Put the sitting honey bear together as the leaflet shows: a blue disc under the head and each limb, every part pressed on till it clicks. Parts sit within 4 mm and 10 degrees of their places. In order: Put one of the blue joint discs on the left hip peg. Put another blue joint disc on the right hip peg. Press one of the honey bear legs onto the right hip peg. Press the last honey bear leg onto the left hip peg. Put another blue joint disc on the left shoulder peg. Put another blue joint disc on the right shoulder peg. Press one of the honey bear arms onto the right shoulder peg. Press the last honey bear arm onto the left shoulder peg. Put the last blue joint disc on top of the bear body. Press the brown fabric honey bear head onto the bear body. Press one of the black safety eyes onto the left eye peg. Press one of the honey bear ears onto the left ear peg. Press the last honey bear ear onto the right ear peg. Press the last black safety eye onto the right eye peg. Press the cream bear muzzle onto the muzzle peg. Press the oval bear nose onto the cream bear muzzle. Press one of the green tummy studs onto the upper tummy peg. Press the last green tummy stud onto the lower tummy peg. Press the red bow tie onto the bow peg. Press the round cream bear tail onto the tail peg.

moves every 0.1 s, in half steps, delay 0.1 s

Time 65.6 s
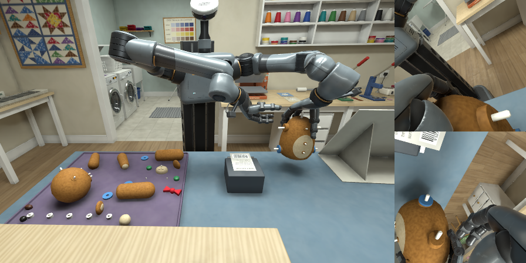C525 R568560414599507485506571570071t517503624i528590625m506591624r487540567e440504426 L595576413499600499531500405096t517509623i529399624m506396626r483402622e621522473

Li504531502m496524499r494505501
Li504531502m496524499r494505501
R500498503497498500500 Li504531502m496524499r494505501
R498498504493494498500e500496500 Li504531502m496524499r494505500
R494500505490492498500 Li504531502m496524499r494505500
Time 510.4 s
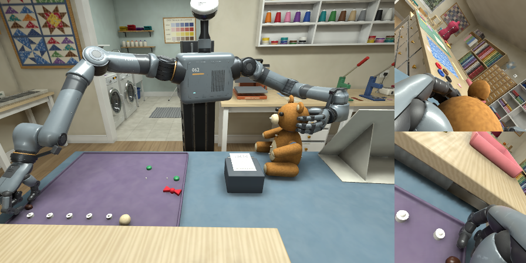C525 R365616362500600500476500403010t517527607i526565609m506543575r487540567e399517453 L592566420401501515515498599096t517517620i528405625m506400625r483406621e632561525

R502510499
hold
R500502500
hold
Rt500503500i500497500 Lt499460505i497531499r501508500
Rt500505500i499495500
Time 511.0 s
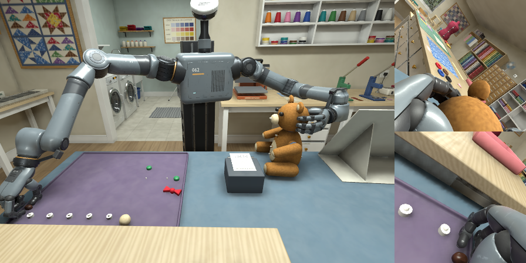C525 R365619362500600500476500403010t517528607i526565609m506543575r487540567e399518452 L592566420401501515515498599096t517517620i528405625m506400625r483406621e632561525

hold
Ri499495500 Lr501506500
R500504500i499495500
Rt501498499i500499499
Rt501503498i500496497m500500497r500500497
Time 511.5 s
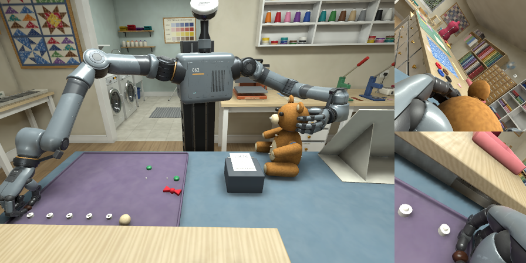C525 R365619362500600500475500403003t517532607i525559609m506543575r487540567e399518452 L593566420401501515515498599096t517517620i528405625m506400625r483406621e632561525

Rt501508496i499493495
R499502498t501509497m500500497r500500497
Rt501509497i499491496m500500497r500500497
Rm500500497r500500497
R500502500m500500497r500500497
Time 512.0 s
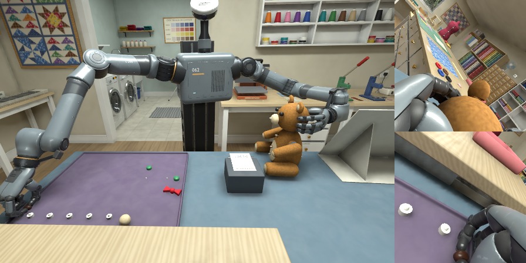C525 R365619362500600500475500403002t517533606i525558608m506544571r487541563e399519452 L593566420401501515515498599096t517517620i528405625m506400625r483406621e632561525

Rm500500497r500500497
Ri499491495m500500497 Lt499461506m500517500
Rm500500497r500501497
hold
Rm500500497 Lm500516500r501504500
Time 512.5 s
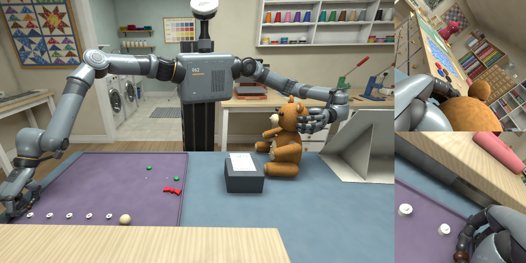C525 R365619362500600500475500403001t516533606i525558608m506544566r487541558e399519452 L593565420401501515515498599096t516518620i528406625m506400625r483407621e632561525

Rm500501498r500501499
hold
hold
R504476502503502497500
R516450507506506495500e483474535
R551436517514516486500e477468551 Lt501460506i497529499r501502500
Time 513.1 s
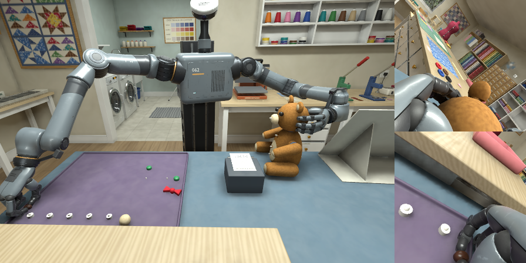C525 R365617362501600501475501403002t516533606i525558608m506545564r486542557e399517453 L592565419401501515515498599096t516519619i528406625m506401626r483407621e632561525

R584438528522526479500
R604446533525528476500
R611458535526526475500 Lr501504501
R612466536525524476500
R613468538524524479500 Lt502460506r501505501
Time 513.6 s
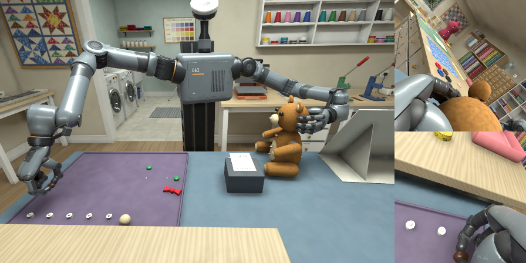C525 R388602370520597516457524413002t516533606i525558608m506545564r486542557e394510465 L592565420401501515515498599096t516518620i528406625m506401626r483406621e632561525

R616468541524524479500 Lr501507500
R616470541523522478500
R615474539523522478500
R617476539523522478500 Lr501504500
R617476539523522478500
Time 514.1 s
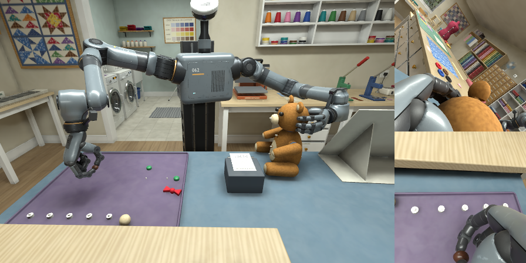C525 R420593381543586528446549431002t516533606i525558608m506545564r486542557e393508469 L592566419401501515515498599096t517518620i528406625m506401626r483407621e632561525

R619476541523522478500
R619476541523520478500
R617478539522520479500e512488480
R619480541523522481500e513484478
R617480542523522481500
